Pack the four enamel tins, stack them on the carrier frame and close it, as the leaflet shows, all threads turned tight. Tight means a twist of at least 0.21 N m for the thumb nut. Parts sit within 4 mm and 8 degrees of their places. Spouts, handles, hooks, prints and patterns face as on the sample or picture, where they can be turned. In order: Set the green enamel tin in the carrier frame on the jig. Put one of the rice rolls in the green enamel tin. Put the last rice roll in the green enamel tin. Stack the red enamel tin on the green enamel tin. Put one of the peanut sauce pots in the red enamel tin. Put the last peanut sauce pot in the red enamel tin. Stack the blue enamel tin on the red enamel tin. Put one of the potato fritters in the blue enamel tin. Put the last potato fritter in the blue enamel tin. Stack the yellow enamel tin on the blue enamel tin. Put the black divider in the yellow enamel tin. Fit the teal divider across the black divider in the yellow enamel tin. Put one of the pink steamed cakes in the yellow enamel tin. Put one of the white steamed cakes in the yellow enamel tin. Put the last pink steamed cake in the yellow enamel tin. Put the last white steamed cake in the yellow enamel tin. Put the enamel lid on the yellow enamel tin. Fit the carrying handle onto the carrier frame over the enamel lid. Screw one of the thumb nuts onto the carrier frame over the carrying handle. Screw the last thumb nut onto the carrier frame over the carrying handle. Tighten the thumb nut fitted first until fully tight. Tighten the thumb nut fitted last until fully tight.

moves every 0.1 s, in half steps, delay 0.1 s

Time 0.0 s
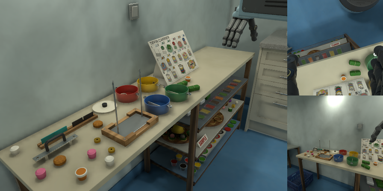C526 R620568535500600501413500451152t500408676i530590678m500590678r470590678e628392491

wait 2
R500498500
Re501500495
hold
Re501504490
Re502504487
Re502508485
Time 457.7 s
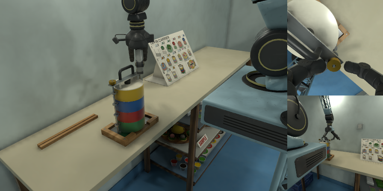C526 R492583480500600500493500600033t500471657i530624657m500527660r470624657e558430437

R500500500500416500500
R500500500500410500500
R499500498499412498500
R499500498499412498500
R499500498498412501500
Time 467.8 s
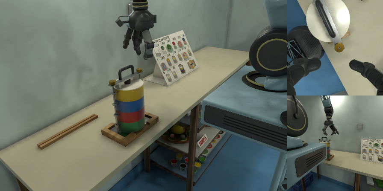C526 R497563478499600500460499592061t500457667i530625657m500542671r470625657e575425429

R536454485t500496504
R528462488m500503502
R521470492
R510484497
hold
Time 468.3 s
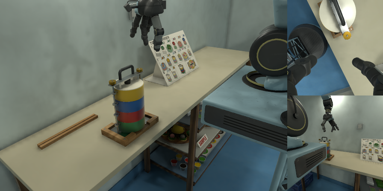C526 R505552475499600500460499592076t500449676i530625657m500548678r470625657e588423421

hold
hold
hold
hold
hold
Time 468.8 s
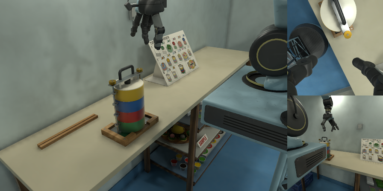C526 R505551474500600500460500592075t500450676i530625657m500548678r470625657e588423421

hold
hold
hold
hold
hold
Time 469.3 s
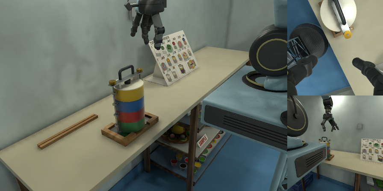C526 R505551475500600500460500592075t500450676i530625657m500548678r470625657e588423421

done
